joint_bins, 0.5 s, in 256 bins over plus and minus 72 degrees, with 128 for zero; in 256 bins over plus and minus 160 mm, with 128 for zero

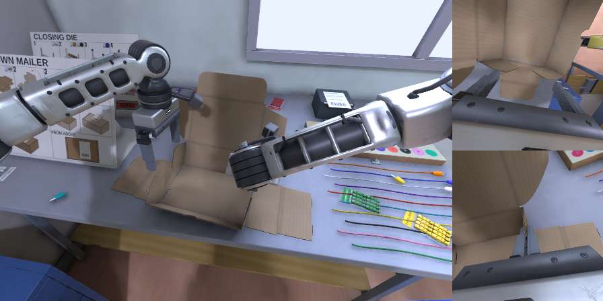R joints 94 15 -119 107 44 -79 120, 486 -57 60, 65 -15 -75, -23 -97 0, 2. L joints 78 32 -74 82 83 -104 -54, 487 171 120, -13 3 -99, -97 22 14, 109. Torso joints 349. Base. Head 2 43. Camera 123 4 467, 73 3 -68, 4 -100 0

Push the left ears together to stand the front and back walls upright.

128 128 128 128 128 128 128 0 124 127 126 126 125 132 125 253 128 128 128 128 128 128
